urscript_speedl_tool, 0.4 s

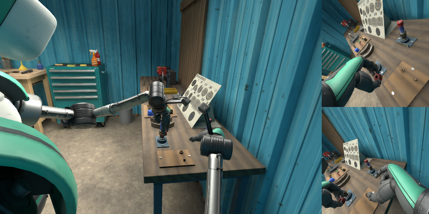R 150 319 550, -39 52 76, 89 0 46, 32, tips 15 14 125, 15 79 126, 6 43 74, -10 40 66, -21 39 59. L 22 352 657, -1 100 -1, -19 -1 -98, 16, tips 15 -31 124, 24 -62 125, 6 -63 126, -10 -43 56, -22 -42 51. Camera 475, 1 35 94, 100 -2 0

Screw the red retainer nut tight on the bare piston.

speedl(in_tool([0.050, -0.029, 0.202, 0.00, 0.00, 0.00]), a=5) # right
rq_move(170) # right
set_thumb([0.000, 0.000, 0.000]) # right
set_index([0.000, 0.000, 0.000]) # right
set_middle([0.000, 0.000, 0.000]) # right
set_ring([0.000, 0.000, 0.000]) # right
set_little([0.000, 0.000, 0.000]) # right
speedl(in_tool([-0.030, -0.074, -0.050, -0.01, 0.01, -0.71]), a=5) # left
rq_move(252) # left
set_thumb([-0.001, -0.005, -0.002]) # left
set_index([-0.001, 0.004, -0.003]) # left
set_middle([0.000, 0.000, 0.000]) # left
set_ring([0.000, 0.000, 0.000]) # left
set_little([0.000, 0.000, 0.000]) # left
